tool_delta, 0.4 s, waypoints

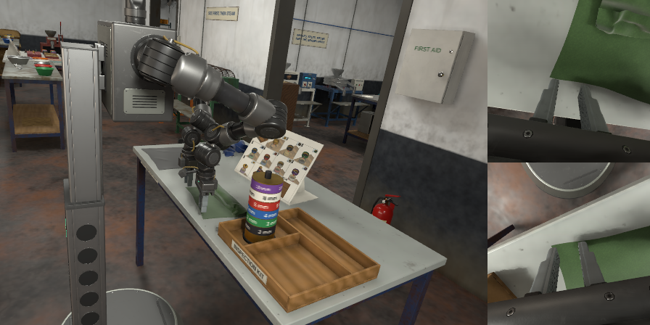R -84 615 1171, -1 100 0, -34 0 94, 27. L -173 616 1389, 0 100 0, 48 0 -88, 28. Base. Camera 654, 4 34 94, 99 -12 0

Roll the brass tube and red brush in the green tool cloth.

R499500525 L503500525 B500500500
